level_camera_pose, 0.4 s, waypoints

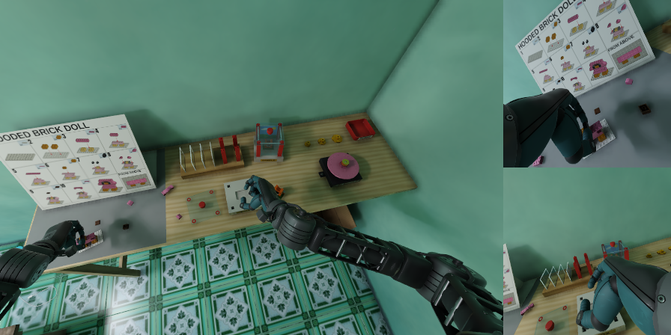R -27 595 246, -73 67 15, 21 0 98, 13, tips 18 27 106, 18 67 108, 7 43 74, -10 40 66. L -560 707 135, -1 100 1, 47 1 -88, 5, tips 18 -33 106, 18 -60 108, 6 -45 62, -11 -43 56. Base. Head -13 60. Camera 1515, 0 87 50, 100 0 0
R493649312427567515521500598013t500500500i500500500m500500500r500500500 L360677284499600501547501412005t500500500i500500500m500500500r500500500 B500500500 E500500

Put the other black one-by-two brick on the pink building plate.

Rt500499500 L360678284498600502547503412000t500497498i500505498m500501501
